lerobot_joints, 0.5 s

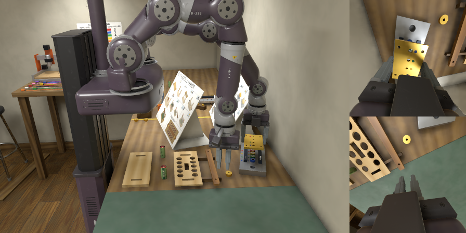R joints 2 45 33 106 -1 -5 -75, 352 -198 971, 0 0 -100, 96 -27 0, 18. L joints -24 68 19 58 0 35 -81, 509 -11 962, -1 1 -100, -97 25 1, 74. Torso joints 935. Base. Camera 188 -994 1488, 0 92 -39, 100 -2 -3
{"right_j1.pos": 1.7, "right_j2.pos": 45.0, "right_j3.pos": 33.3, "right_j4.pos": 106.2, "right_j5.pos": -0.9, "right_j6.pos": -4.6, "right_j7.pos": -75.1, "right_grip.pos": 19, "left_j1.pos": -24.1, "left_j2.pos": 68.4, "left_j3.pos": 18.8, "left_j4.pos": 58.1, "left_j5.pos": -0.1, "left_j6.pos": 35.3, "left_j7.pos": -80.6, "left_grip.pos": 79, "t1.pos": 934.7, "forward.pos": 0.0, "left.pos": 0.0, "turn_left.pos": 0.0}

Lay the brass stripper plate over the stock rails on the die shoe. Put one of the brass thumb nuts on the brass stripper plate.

{"right_j1.pos": 1.7, "right_j2.pos": 45.1, "right_j3.pos": 33.3, "right_j4.pos": 106.1, "right_j5.pos": -1.0, "right_j6.pos": -4.6, "right_j7.pos": -75.1, "right_grip.pos": 19, "left_j1.pos": -24.3, "left_j2.pos": 73.8, "left_j3.pos": 17.7, "left_j4.pos": 53.8, "left_j5.pos": 0.2, "left_j6.pos": 34.9, "left_j7.pos": -81.5, "left_grip.pos": 66, "t1.pos": 934.9, "forward.pos": 0.1, "left.pos": -0.1, "turn_left.pos": 0.0}
